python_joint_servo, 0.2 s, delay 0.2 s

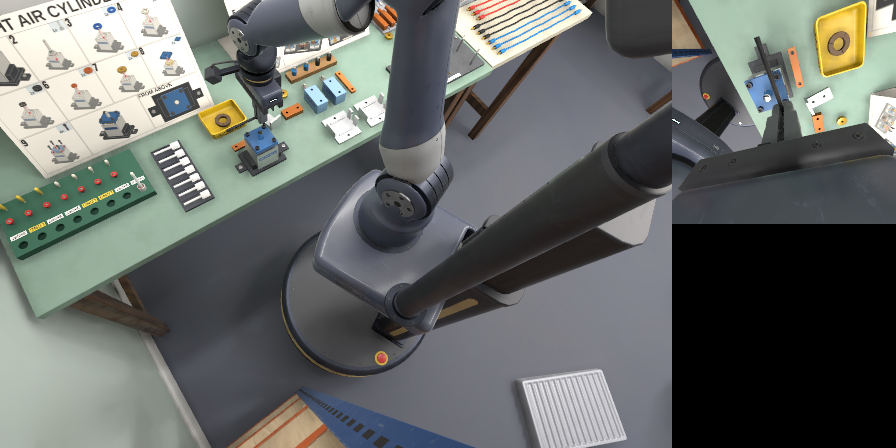R joints 4 24 105 0 51 -71, 426 -25 931, 1 0 -100, 92 -39 0, 4. Torso joints 490. Base. Camera 75 399 1608, 10 -40 -91, -85 -51 13
arm.servo_j([0.072, 0.426, 1.828, 0.004, 0.882, -1.244])
arm.gripper.move(0.004)
torso.move(0.490)
base.move(0.000, 0.000, 0.000)

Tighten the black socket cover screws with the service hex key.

arm.servo_j([0.072, 0.443, 1.835, 0.004, 0.858, -1.245])
arm.gripper.move(0.000)
